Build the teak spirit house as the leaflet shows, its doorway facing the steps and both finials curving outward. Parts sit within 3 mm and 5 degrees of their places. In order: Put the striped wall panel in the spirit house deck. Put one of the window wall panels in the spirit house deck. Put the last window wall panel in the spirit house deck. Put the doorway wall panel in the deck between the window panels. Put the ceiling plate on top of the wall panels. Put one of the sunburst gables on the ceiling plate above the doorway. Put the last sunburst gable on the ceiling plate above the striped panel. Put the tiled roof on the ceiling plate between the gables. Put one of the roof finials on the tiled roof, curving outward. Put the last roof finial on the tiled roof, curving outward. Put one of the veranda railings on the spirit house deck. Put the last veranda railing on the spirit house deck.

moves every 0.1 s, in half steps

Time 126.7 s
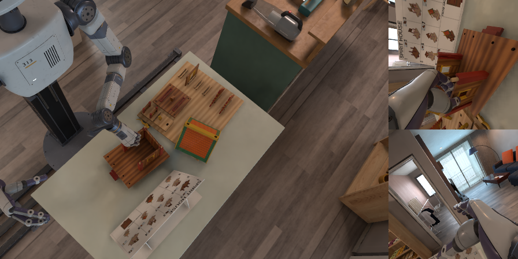C567 R425740293594530519524487404096t515488623i521606624m504606625r487607622l472604602e305775315 L476862386540581542446483583004t518462624i522441624m505445622r490460566l478461560e454824467

L497486497t499512500i500490501m500489502
L494468494t498513500i501489501m501488503
L490448488t498509500i502494501m501493503
L494436494t499503500i502500501
L522446518501496497500t499500500m501500501
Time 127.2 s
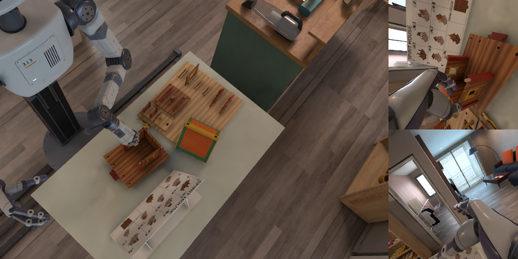C567 R425740293594530519524487404096t515488623i521606624m504606625r487607622l472604602e305775315 L475851384540581542446484583026t516474624i524432626m506434625r490460566l478461560e455824464

L553466548503494495500m500499500
L574486569505494494500m500499500e540478561
L580498575503494495500e542472573
L582506575503494495500
L580508573
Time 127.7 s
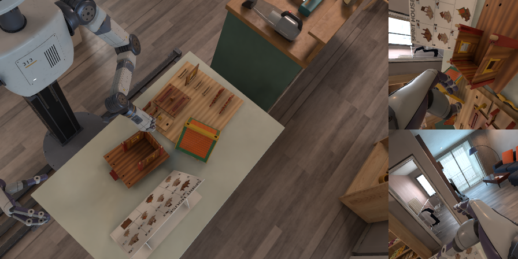C567 R425740293594530519524486404096t515488623i521606624m504606625r487607622l472604602e305775315 L494849402541578547441484579026t515474624i524433626m506433625r490460566l478461560e464818479

L576506575501496497500
L575506579503494495500
L572508582503494495500
L569508585503494495500
L566508588503494495500e518446576
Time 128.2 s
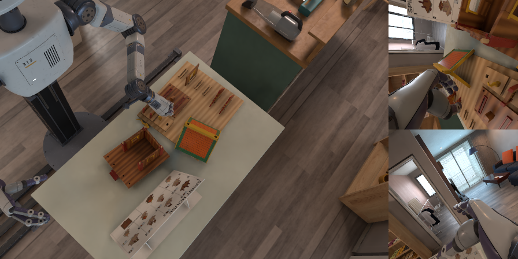C567 R425740293594530519524487404096t515488623i521606624m504606625r487607622l472604602e305775315 L514850424542576550437485576026t515474624i524433626m506433625r490460566l478461560e469808498

L562508590503496495500
L559506593503496495500
L553506594501494496500
L549506596501494496500
L548508598503494497500
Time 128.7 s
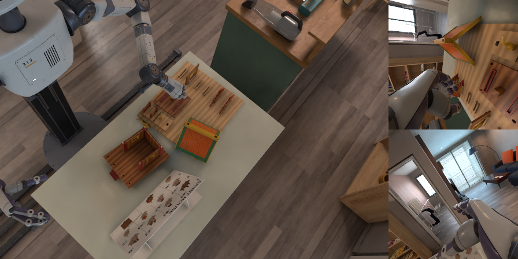C567 R425740293594530519524487404096t515488623i521606624m504606625r487607622l472604602e305775315 L528852449542573553433486573026t515474624i524433626m506433625r490460566l478461560e472792517

L544508599503496497500
L545508601503496495500e511420547
L542508600503494495500
L541512596503494495500
L536526581503496497500
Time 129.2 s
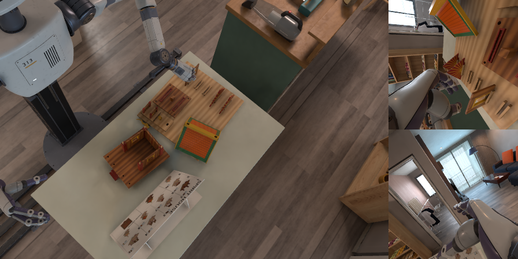C567 R425740293594530519524487404096t515488623i521606624m504606625r487607622l472604602e305775315 L539855475543570557429487569026t515474624i524433626m506433625r490460566l478461560e474773528

L530538562501496497500
L520540538
L510534520
L504520505
hold
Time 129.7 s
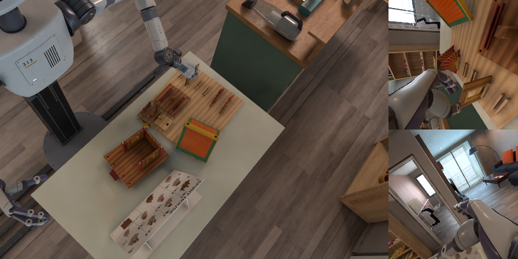C567 R425740293594530519524487404096t515488623i521606624m504606625r487607622l472604602e305775315 L543863482542570558428487568026t515474624i524433626m506433625r490460566l478461560e472775528

hold
hold
L504510505502500499500
L505520509
L507528510499498498500
L507530510
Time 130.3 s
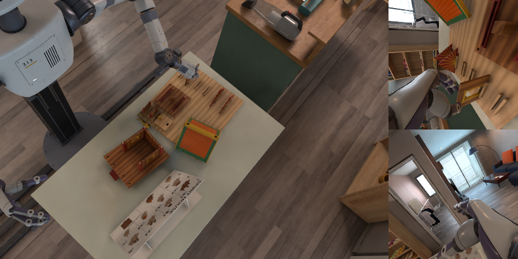C567 R425740293594530519524487404096t515488623i521606624m504606625r487607622l472604602e305775315 L544866483543569558427488568026t515474624i524433626m506433625r490460566l478461560e470779527

L507528508500500500500
L504522507
L503512503
hold
hold
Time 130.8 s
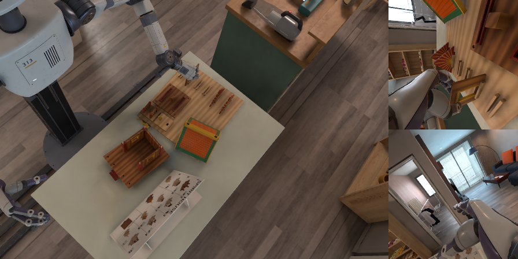C567 R425740293594530519524487404096t515488623i521606624m504606625r487607622l472604602e305775315 L545871485542569558427488568026t515474624i524433626m506433625r490460566l478461560e469782526

hold
Lt501490500i498504500m498506500
Lt501488499i498509498m498508497
Lt501487499i498509498m498509497
Lt502487497i499510497m500509496
Li499508498m500507498
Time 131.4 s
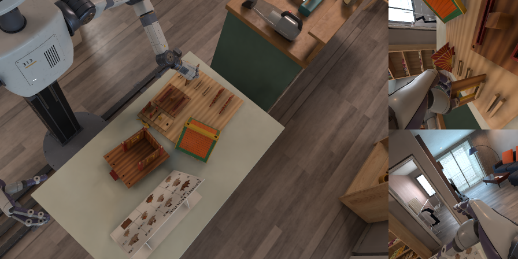C567 R425740293594530519524487404096t515488623i521606624m504606625r487607622l472604602e305775315 L545871485543569558427488568003t516461624i522442624m504443622r490460566l478461560e469782526

Lt502486496i499509497m501507498
Lt502483494i499510496m500507497
Lt501481493m501508496
Lt501480492m500509495
Lm501509495
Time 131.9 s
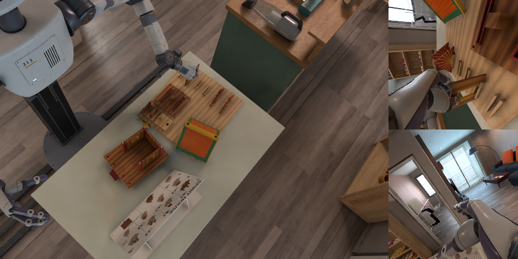C567 R425740293594530519524487404096t515488623i521606624m504606625r487607622l472604602e305775315 L545871485542569558427487568000t517459624i521443624m504445622r490460566l478461560e469782526

Lt501481492
hold
L500498500
L500484500
L499468496500502500500
L486454477500510500500
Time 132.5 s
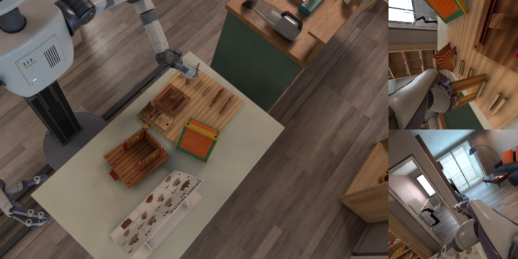C567 R425740293594530519524487404096t515488623i521606624m504606625r487607622l472604602e305775315 L545868484543569558428488568000t517459624i521443624m505445622r490460566l478461560e470779527

L471450455500518500500
L456454432500526500500
L448460420500532500500
L443464413500536500500
L444466411500536500500e511488496
